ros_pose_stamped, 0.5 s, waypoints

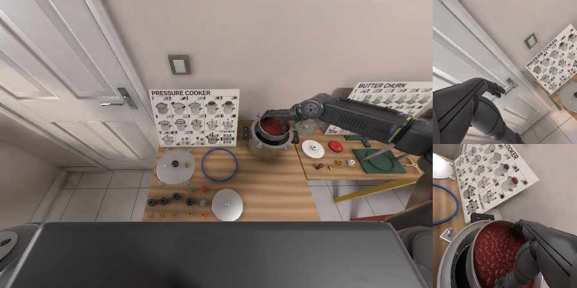R 532 -267 176, -8 -3 -100, 78 62 -8, 81, tips 2 -6 101, 18 110 89, 3 111 91, -11 111 88, -26 105 70. L 304 442 544, 0 0 -100, -100 0 0, 81, tips 13 11 103, 20 -89 104, 5 -90 105, -9 -33 56, -18 -32 50. Base. Head 0 58. Camera 122 0 695, 53 0 -85, 0 -100 0
right_pose: {position: {x: 0.5319, y: -0.2671, z: 0.1761}, orientation: {x: -0.435, y: -0.899, z: 0.032, w: 0.026}}
right_gripper: {position: 0.0806}
right_thumb: {thumb_x: 0.0020, thumb_y: -0.0064, thumb_z: 0.1011}
right_index: {index_x: 0.0181, index_y: 0.1098, index_z: 0.0894}
right_middle: {middle_x: 0.0026, middle_y: 0.1115, middle_z: 0.0908}
right_ring: {ring_x: -0.0110, ring_y: 0.1106, ring_z: 0.0879}
right_little: {little_x: -0.0259, little_y: 0.1049, little_z: 0.0702}
left_pose: {position: {x: 0.3041, y: 0.4418, z: 0.5436}, orientation: {x: 0.707, y: -0.707, z: 0.000, w: 0.001}}
left_gripper: {position: 0.0806}
left_thumb: {thumb_x: 0.0127, thumb_y: 0.0106, thumb_z: 0.1032}
left_index: {index_x: 0.0199, index_y: -0.0889, index_z: 0.1043}
left_middle: {middle_x: 0.0053, middle_y: -0.0896, middle_z: 0.1052}
left_ring: {ring_x: -0.0087, ring_y: -0.0333, ring_z: 0.0557}
left_little: {little_x: -0.0184, little_y: -0.0324, little_z: 0.0505}
base: {forward: 0.0000, left: 0.0000, turn_left: 0.000}
head: {pan: -0.001, tilt: 1.012}

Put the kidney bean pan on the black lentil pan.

right_pose: {position: {x: 0.5312, y: -0.2693, z: 0.1696}, orientation: {x: -0.433, y: -0.899, z: 0.011, w: 0.065}}
right_thumb: {thumb_x: 0.0138, thumb_y: -0.0498, thumb_z: 0.0644}
right_index: {index_x: 0.0224, index_y: 0.1163, index_z: 0.0849}
right_middle: {middle_x: 0.0004, middle_y: 0.1245, middle_z: 0.0811}
right_ring: {ring_x: -0.0143, ring_y: 0.1305, ring_z: 0.0654}
right_little: {little_x: -0.0261, little_y: 0.1056, little_z: 0.0690}
left_pose: {position: {x: 0.3039, y: 0.4420, z: 0.5436}, orientation: {x: 0.707, y: -0.707, z: 0.000, w: 0.001}}
left_thumb: {thumb_x: 0.0127, thumb_y: 0.0104, thumb_z: 0.1033}
left_index: {index_x: 0.0199, index_y: -0.0890, index_z: 0.1043}
left_middle: {middle_x: 0.0054, middle_y: -0.0896, middle_z: 0.1052}
left_ring: {ring_x: -0.0087, ring_y: -0.0334, ring_z: 0.0562}
left_little: {little_x: -0.0181, little_y: -0.0323, little_z: 0.0506}
base: {forward: 0.0000, left: -0.0001, turn_left: 0.000}
